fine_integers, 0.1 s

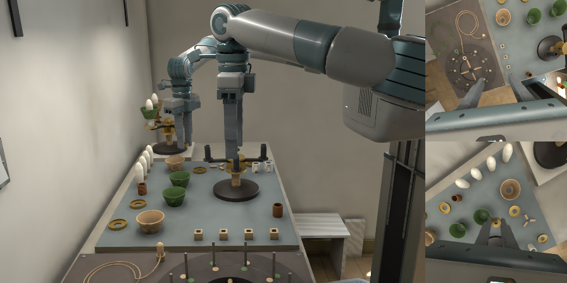R 666 -170 153, 0 0 -100, -77 -63 0, 25. L 594 300 294, 0 0 -100, -36 -93 0, 70. Base. Camera 760 1056 564, -15 -94 -31, -99 17 -3
66642,-17029,15293,-28375,13445,-45,2530,59440,29992,29406,30865,-5752,6,7022,0,0,0

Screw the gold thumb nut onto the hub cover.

63034,-13755,18106,-29630,10407,-31,0,59453,29994,29396,30869,-5755,8,7022,1,-3,-2
